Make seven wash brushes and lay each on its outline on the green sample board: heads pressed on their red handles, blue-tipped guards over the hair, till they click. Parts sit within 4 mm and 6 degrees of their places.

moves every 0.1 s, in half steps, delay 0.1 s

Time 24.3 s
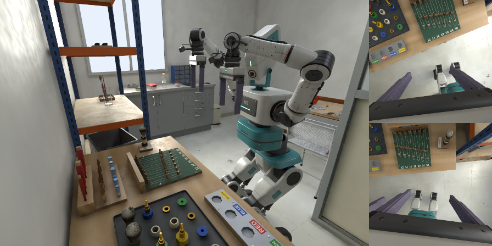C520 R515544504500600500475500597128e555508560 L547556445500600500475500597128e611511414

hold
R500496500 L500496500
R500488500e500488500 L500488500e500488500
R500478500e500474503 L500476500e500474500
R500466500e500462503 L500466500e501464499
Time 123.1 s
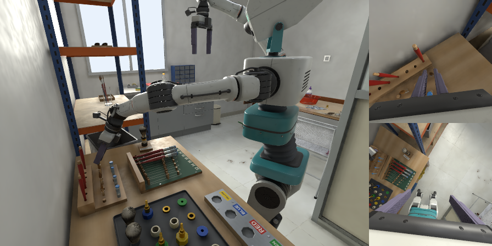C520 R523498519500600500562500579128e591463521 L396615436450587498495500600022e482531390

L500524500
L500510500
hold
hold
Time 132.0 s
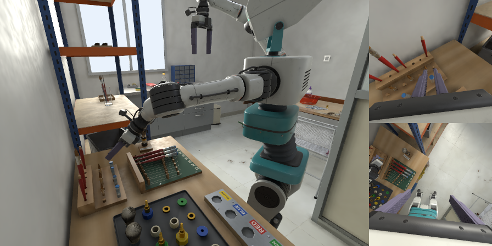C520 R523498519500600500562500579128e591462522 L411607434429571497496500600021e487529374

hold
L500510500
L500524500
L500536500
L500542500e494508517
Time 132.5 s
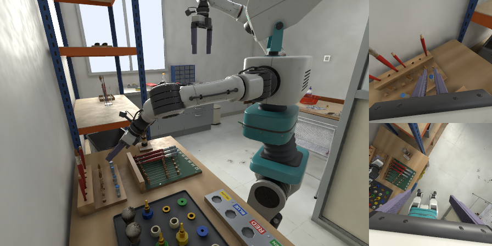C520 R523498519500600500562500579128e591462522 L411609434429571497496500600021e487529374

L500536500
L500526500
L500518500
L500508500
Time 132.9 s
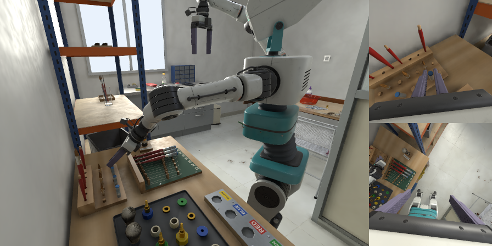C520 R523498519500600500562500579128e591462522 L411617434429571497496500600021e486531377

L500502500
hold
L500500500500500500479
hold
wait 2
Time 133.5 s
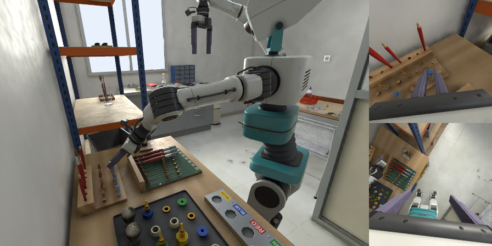C520 R523498519500600500562500579128e591462522 L411618434429571497496500600021e486532378

hold
hold
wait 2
L500482500
L500460500
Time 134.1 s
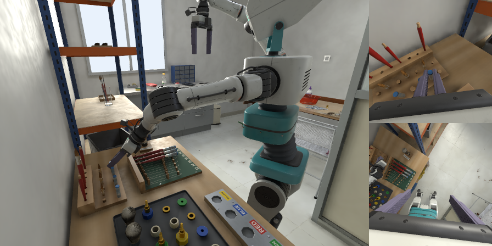C520 R523498519500600500562500579128e591462522 L411618434429571497496500600015e486532378

L501434501
L500414497
L498406480
L498408459500500503500
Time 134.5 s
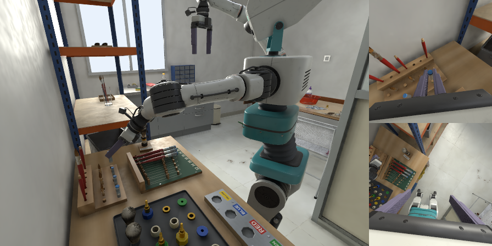C520 R523498519500600500562500579128e591462522 L411602434429571497496500600015e488528373

L496414442
L496420430500502503500
L496424428500502503500
L496424428500502506500
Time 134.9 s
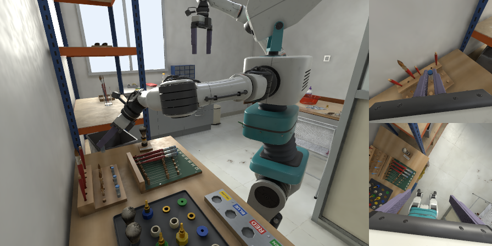C520 R523498519500600500562500579128e591462522 L411583420428569498497500600015e496524360

L494426427
L489434429498502504500
L475450436
L462468446500500503500
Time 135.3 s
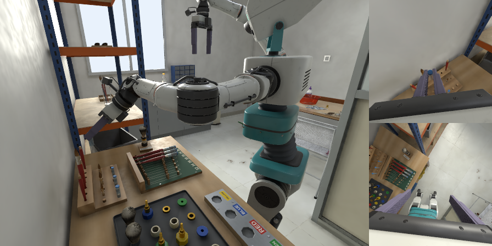C520 R523498519500600500562500579128e591462522 L409568405426567499499500600015e506524348

L459486461
L464498476
L479500489
hold
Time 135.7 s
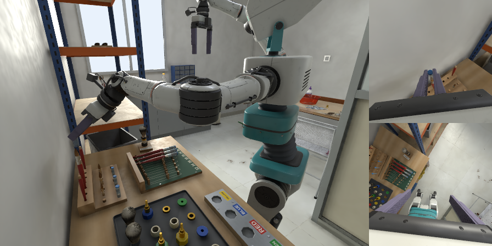C520 R523498519500600500562500579128e591462522 L401565397425566499499500600015e507524347

L500500500
hold
hold
L497510500
L494520500500500497500
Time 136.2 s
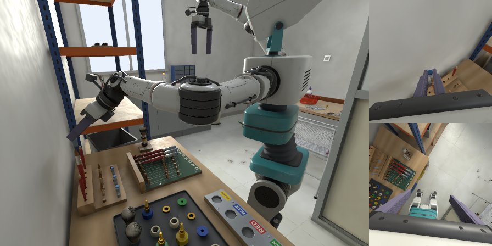C520 R523498519500600500562500579128e591462522 L400565397425566499499500600015e507524347

L497526500
L500530500
L501528501
L500524500
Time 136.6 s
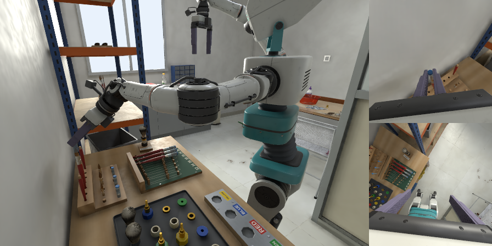C520 R523498519500600500562500579128e591462522 L400571397426567499499500600015e506524348

L500518500
L500514500
L500514500
L500512500
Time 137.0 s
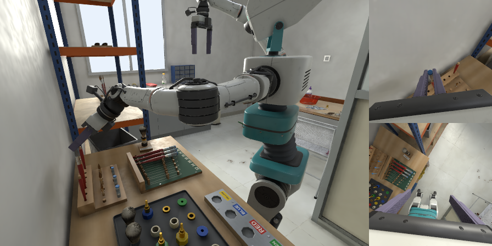C520 R523498519500600500562500579128e591462522 L400575397426567499499500600015e506525348

L500506500
hold
hold
L497506500500500494500
L494512500500500492500
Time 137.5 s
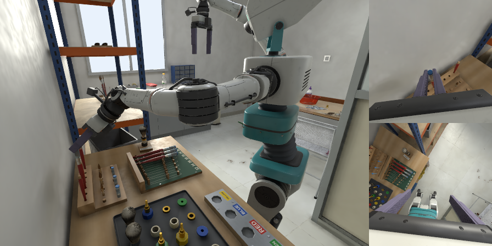C520 R523498519500600500562500579128e591462522 L400576397426567499499500600015e506525348

L496514501500500492500
L499518499499500493500
L500520497500500494500
L502524496
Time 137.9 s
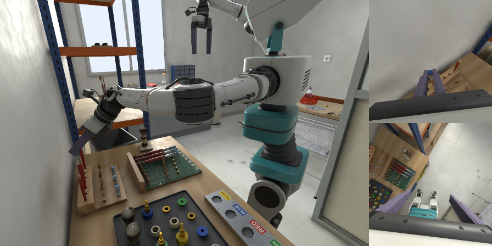C520 R523498519500600500562500579128e591462522 L399579397430571499499500600015e504525350

L503526494499500496500
hold
hold
L501508499499500496500
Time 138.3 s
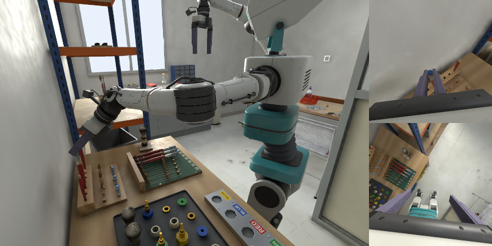C520 R523498519500600500562500579128e591462522 L399579397430571500499500600015e504525350

L500490500499502499500
L499460501500514500500
L500430503501526501500
L503418503500532500500
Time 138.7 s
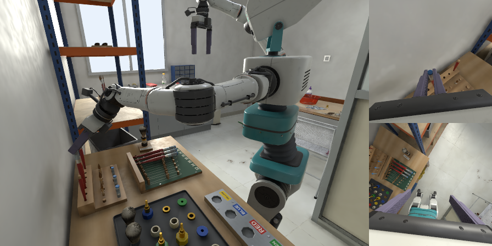C520 R522499519500600500562500579128e591462522 L399576397430572502504500600015e505525349

L507418505500536500500
L518432511500538500500
L530452518500538500500
L538474533494538500500
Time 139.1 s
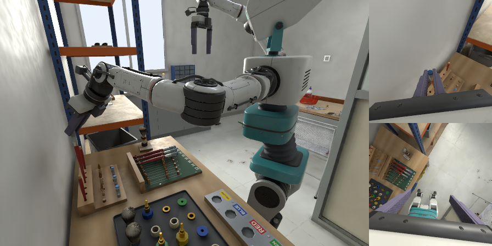C520 R522498519500600500562500579128e591462522 L401559398433572521530500596015e509524346

L542490546489536499500
L540502556482532501500
L534508561477530499500
L531510564475528499500
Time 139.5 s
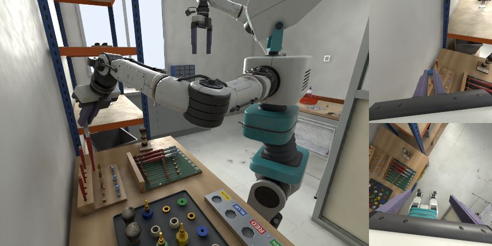C520 R523498519500600500562500579128e591462522 L410556408441574532554507584015e510524345

L530512562473526500500
L531516561472526501500
L532520560472526501500
L534522561472526499500
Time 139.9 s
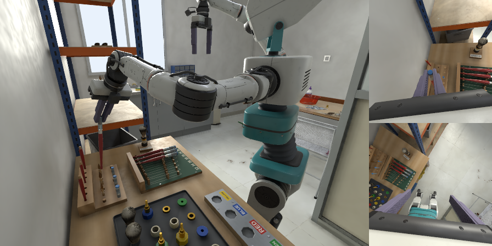C520 R523498519500600500562500579128e591462522 L416558421447580528570523568015e503523351

L534524558472526499500e470486538
L537526556472526501500e471484537
L540526553472524501500
L543530550472524501500
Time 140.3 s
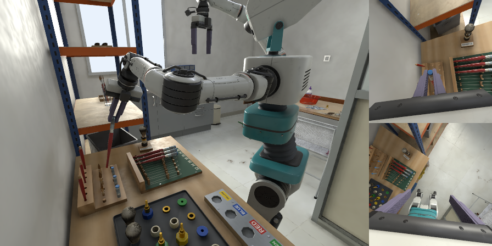C520 R523498519500600500562500579128e591462522 L424563434451585520581536546015e497520359

L542532549472526499500
L543534545472526499500
L546534542472526501500
L546536539472526501500
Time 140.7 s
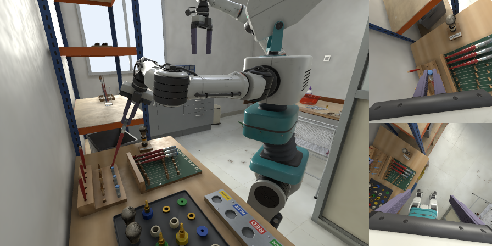C520 R523498519500600500562500579128e591462522 L433570445454588510588543521015e490519368

L548536538472524499500e478492550
L549538534472524499500e479494554
L548538529472526501500e482498552
L548540524472526501500e483502553
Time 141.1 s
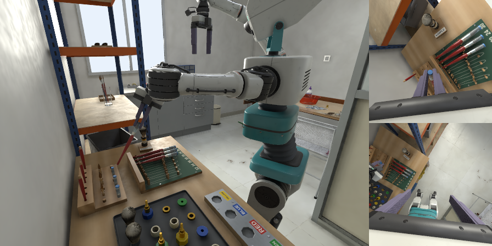C520 R523498519500600500562500579128e591462522 L444578453455589499589545494015e485518380

L550540522473526500500e486502556
L550542519473524500500
L549540515470524500500
L549540512470526500500
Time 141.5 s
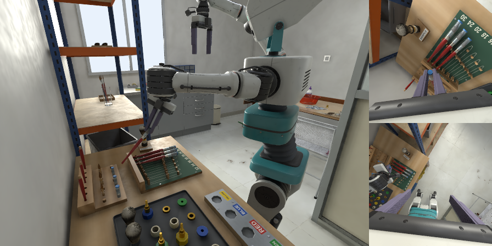C520 R523499519500600500562500579128e591462522 L455587458452587489585542468015e482518391

L551540508472526501500
L549540504472526501500
L547540501472524499500
L545538497472524499500
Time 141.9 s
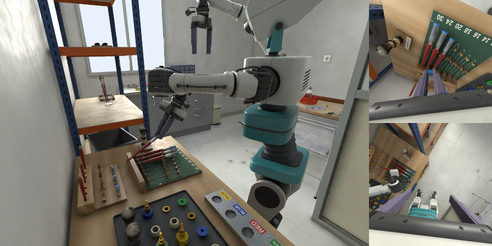C520 R523498519500600500562500579128e591462522 L466596460448583480575533443015e480521404

L546538494472526501500
L546538491472526501500
L544538489473524500500
L542540486473524500500e510520553
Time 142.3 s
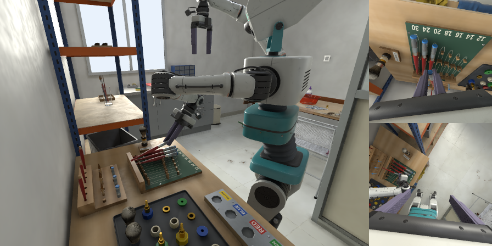C520 R523498519500600500562500579128e591462522 L476605459443578472562518424015e481525416

L542542484473524500500
L533538486479518500500
L522532491486510499500
L510518496494506500500
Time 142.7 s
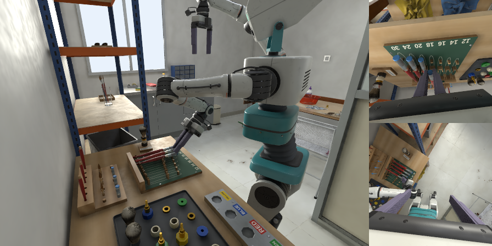C520 R523498519500600500562500579128e591462522 L484613456438572468548503412015e483531426

hold
hold
L500500500
hold
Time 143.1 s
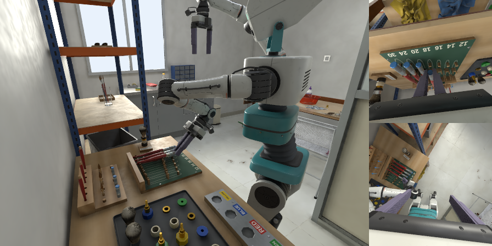C520 R523498519500600500562500579128e591462522 L486616455437571468546500411015e484533428

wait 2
L500508500500498500500
L499518499
L499522499
L500520500
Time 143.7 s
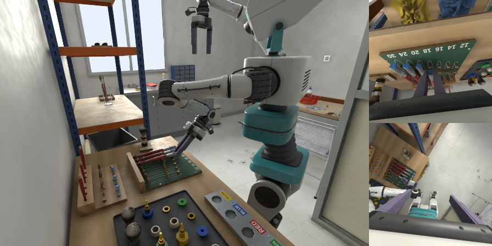C520 R523498519500600500562500579128e591462522 L486618455437571467547500412015e484534428

L500516500
L499514499
L499512499
L499508499
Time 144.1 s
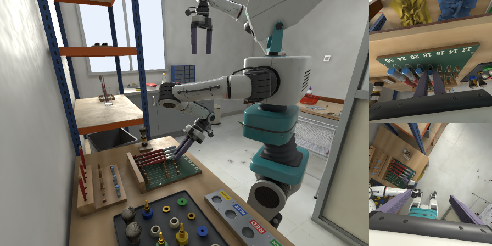C520 R523498519500600500562500579128e591462522 L485621455437571467547500412015e484536428

hold
L499502501
hold
L500500500
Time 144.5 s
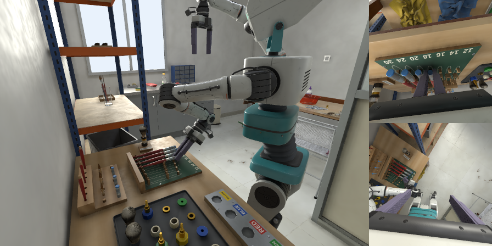C520 R523498519500600500562500579128e591462522 L485623455437571467547500412015e485537428

hold
hold
L500500500500500500510
L500500500500500500505
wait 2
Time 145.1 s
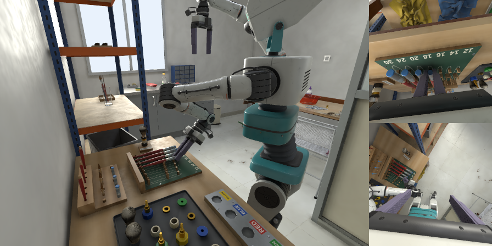C520 R523498519500600500562500579128e591462522 L485623455437571467547500412017e485537428

hold
hold
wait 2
L497482500
L493462495500498500500
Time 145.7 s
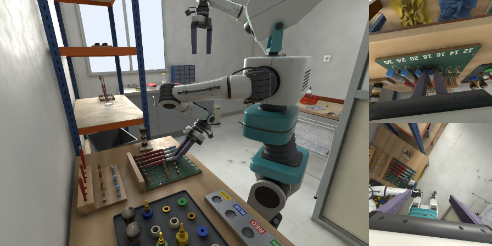C520 R523498519500600500562500579128e591462522 L485623455437571467547500412020e485537428

L478448488506492500500
L461444478511486503500
L446452470518478505500
L437464466521472505500
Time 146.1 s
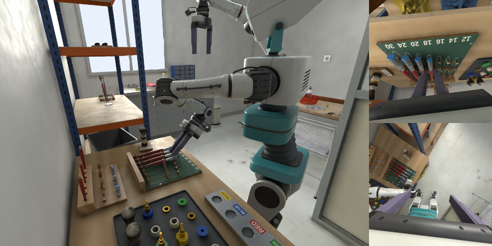C520 R523498519500600500562500579128e591462522 L480612452438572467551505414020e482530421

L435470464521470505500e494472427
L441476467522470507500
L450482472522470507500
L457486474522470507500
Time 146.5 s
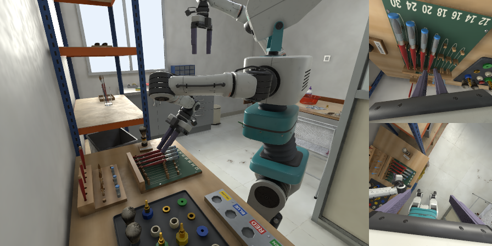C520 R523498519500600500562500579128e591462522 L467606445443575466568520430020e480524404

L461490478522470507500
L464494478522470507500
L466494480522470507500
L468496480522470507500
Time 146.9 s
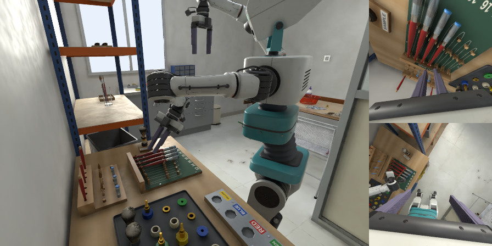C520 R523498519500600500562500579128e591462522 L458603440447578467581534452020e481523393

L470496482522470507500
L470498482522470507500
L470498482522470507500
L470498482522470507500
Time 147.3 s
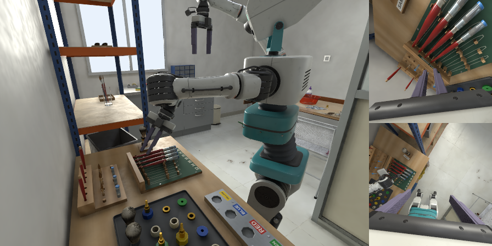C520 R523498519500600500562500579128e591462522 L451602436451581469587544479020e483524385

L471496483524470505500
L473498482524470505500
L470498482522470507500e513496475
L470498482522470507500
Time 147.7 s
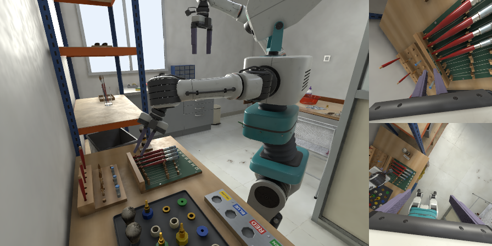C520 R523498519500600500562500579128e591462522 L445602432454584472587550508020e485524378

L471496483522470507500
L473498482522470507500
L470498482522470507500
L470498482522470507500
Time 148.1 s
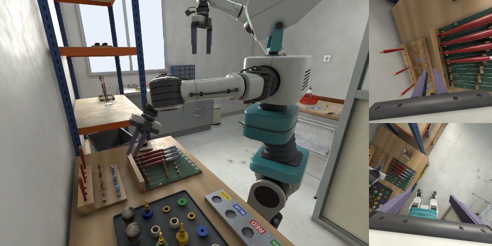C520 R523498519500600500562500579128e591462522 L438601428456587476579550536020e488524373

L470498482524470505500
L471496483524470505500
L470496482522470507500
L471498483522472507500
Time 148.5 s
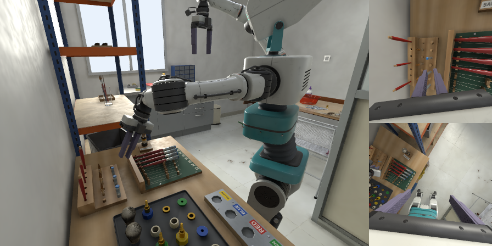C520 R523498519500600500562500579128e591462522 L432601423457588482565544561020e490525368

L471498480522470507500
L470498482522470507500
L470498482522470507500
L471498483522470507500
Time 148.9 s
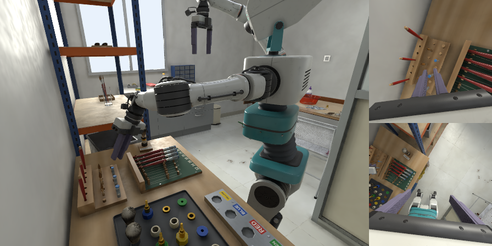C520 R523498519500600500562500579128e591462522 L425600419456589487547535581020e492525365

L471498483522470507500
L470500482522470507500
L470502484524470505500
L470504484525470507500
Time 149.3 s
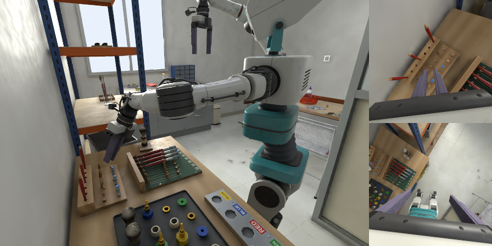C520 R523498519500600500562500579128e591462522 L418600415454589492525522594020e494526362

L468510486522472507500
L468514489519474507500
L473518494515478505500
L482520498511486503500
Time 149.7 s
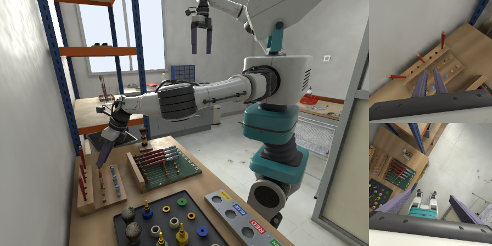C520 R523498519500600500562500579128e591462522 L412602412451587497503505600020e495527361

L492512500506494503500
L499504499501498501500
hold
hold
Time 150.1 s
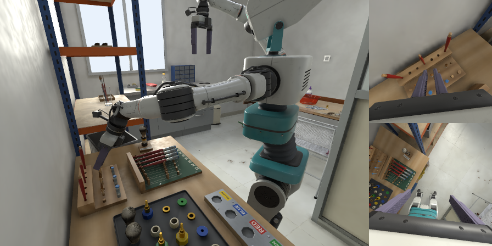C520 R523498519500600500562500579128e591462522 L409605412450587498495500600020e494528362

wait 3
L500516500
L500536500e492502510
L500554500e491504514
L499558501
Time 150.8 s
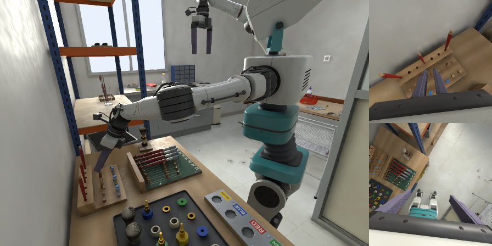C520 R523498519500600500562500579128e591462522 L409609412450587498495500600020e494528363

L501554499
L500540500
L500522500
L500510500
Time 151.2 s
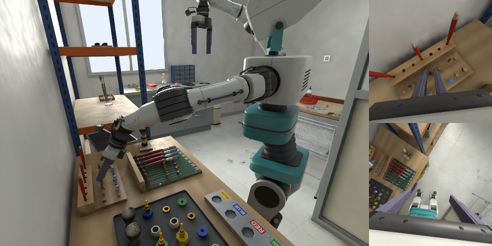C520 R523498519500600500562500579128e591462522 L409620412450587498495500600020e492531366

hold
hold
L500500500500500500480
hold
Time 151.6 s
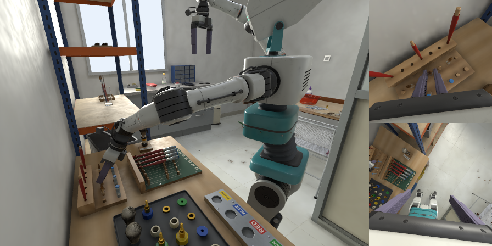C520 R523498519500600500562500579128e591462522 L409621412450587498496500600020e492531366

hold
hold
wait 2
L500482500
L500460500
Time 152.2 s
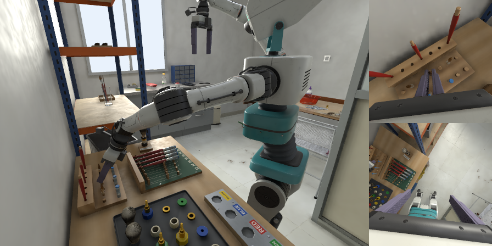C520 R523498519500600500562500579128e591462522 L409621412450587498496500600010e492531366

L500434500
L500416503
L488408516
L474412534500502500500
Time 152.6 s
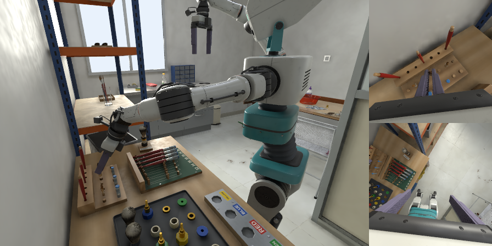C520 R523498519500600500562500579128e591462522 L409608412450586498496500600010e494528363

L462424553
Re499500499 L454434563500502500500e466480563
L450438567500502500500
L446440562500504500500
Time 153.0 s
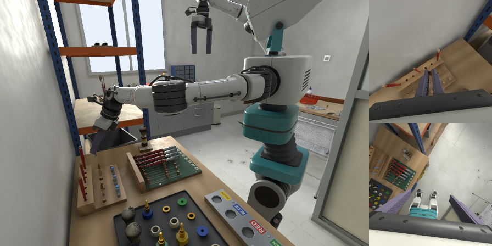C520 R523498519500600500562500579128e591462522 L401591423450587499497500600010e489524371

L440456541
L437472517
L445490496500500503500
L460500485
